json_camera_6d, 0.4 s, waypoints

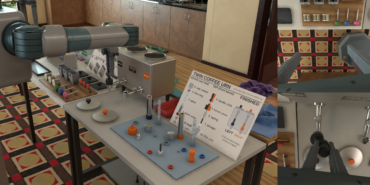R -164 -113 1743, -1 92 40, 54 34 -77, 25. L -652 -412 1799, -1 91 41, 71 29 -64, 128. Base. Camera 790, 1 -91 -41
{"right": {"position": [-0.164, -0.113, 1.743], "rotation": [0.844, -0.211, 0.492, 0.536, 0.343, -0.772], "gripper": 0.025}, "left": {"position": [-0.652, -0.412, 1.799], "rotation": [0.706, -0.282, 0.650, 0.709, 0.291, -0.643], "gripper": 0.128}, "base": [0.000, 0.000, 0.000]}

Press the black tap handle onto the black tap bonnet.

{"right": {"position": [-0.177, -0.120, 1.762], "rotation": [0.801, -0.244, 0.547, 0.599, 0.329, -0.730], "gripper": 0.000}, "left": {"position": [-0.652, -0.412, 1.799], "rotation": [0.706, -0.282, 0.650, 0.708, 0.291, -0.643], "gripper": 0.128}, "base": [0.000, 0.000, 0.000]}
